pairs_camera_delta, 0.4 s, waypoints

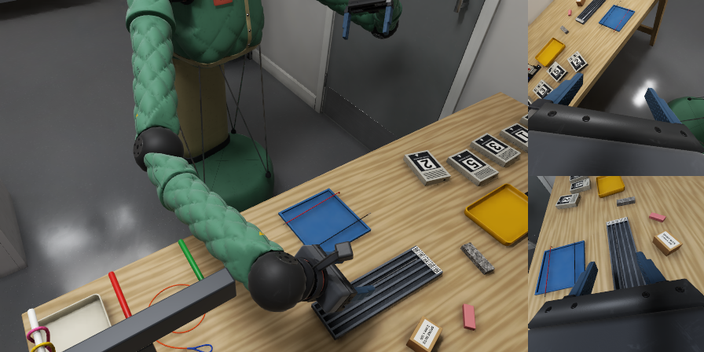R 167 184 743, 71 12 69, 50 61 -62, 70. L 291 -413 1143, -15 99 -4, -81 -10 58, 110. Camera 757, 1 -71 -70

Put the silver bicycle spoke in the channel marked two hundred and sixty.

R: position x=-29 y=-4 z=-28 rotation rx=+0.0 ry=-0.1 rz=-0.1 | L: position x=+0 y=+0 z=+0
